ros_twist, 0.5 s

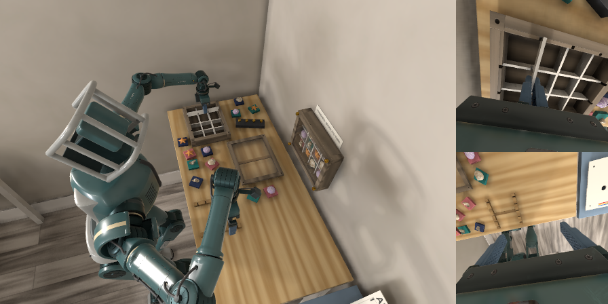R 358 -213 321, 0 0 -100, 0 -100 0, 110. L 451 552 59, 1 -9 -100, 0 -100 9, 4. Base. Camera 242 -619 1180, 17 60 -78, 96 -28 0

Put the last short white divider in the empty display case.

right_twist: {linear: {x: 0.000, y: 0.000, z: 0.000}, angular: {x: 0.00, y: 0.00, z: 0.00}}
right_gripper: {position: 0.110}
left_twist: {linear: {x: 0.000, y: 0.000, z: -0.020}, angular: {x: 0.00, y: 0.00, z: 0.00}}
left_gripper: {position: 0.000}
cmd_vel: {linear: {x: 0.000, y: 0.000}, angular: {z: 0.000}}
